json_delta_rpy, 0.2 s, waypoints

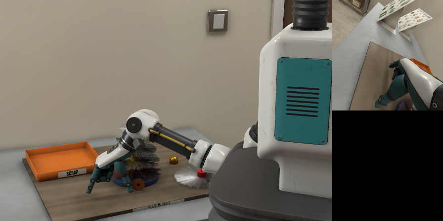R 544 -230 806, 0 0 -100, 91 41 0, 72, tips 15 -12 123, 15 106 124, 6 44 74, -10 40 66, -21 39 60. Base. Camera -97 1001 1468, 34 -89 -29, -93 -36 0

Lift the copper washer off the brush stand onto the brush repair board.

{"arm": {"position": {"x": -0.8, "y": -0.6, "z": 18.2}, "grip": 0.54, "thumb": {"thumb_x": 0.0, "thumb_y": 16.0, "thumb_z": 1.0}, "index": {"index_x": 0.0, "index_y": -12.0, "index_z": 2.0}, "middle": {"middle_x": 0.0, "middle_y": 0.0, "middle_z": 0.1}, "ring": {"ring_x": -0.1, "ring_y": 0.0, "ring_z": 0.1}, "little": {"little_x": 0.3, "little_y": 0.1, "little_z": 0.1}}, "base": {"forward": -0.2, "left": -0.1, "turn_left": 0.0}}
